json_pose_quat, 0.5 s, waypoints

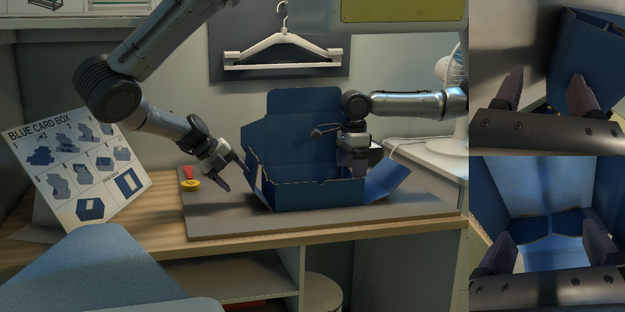R 226 -117 101, -1 0 -100, 99 -14 -1, 89. L 282 201 92, -10 -65 -75, -11 -74 66, 60. Base. Camera -768 541 479, 91 -29 -28, -31 -95 -2
{"right": {"position": [0.226, -0.117, 0.101], "rotation": [0.001, -0.755, -0.656, 0.003], "gripper": 0.089}, "left": {"position": [0.282, 0.201, 0.092], "rotation": [0.353, 0.933, -0.071, -0.026], "gripper": 0.060}, "base": [0.000, 0.000, 0.000]}

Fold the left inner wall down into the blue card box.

{"right": {"position": [0.223, -0.118, 0.089], "rotation": [0.000, -0.755, -0.656, 0.002], "gripper": 0.090}, "left": {"position": [0.267, 0.120, 0.095], "rotation": [0.368, 0.926, -0.073, -0.029]}}
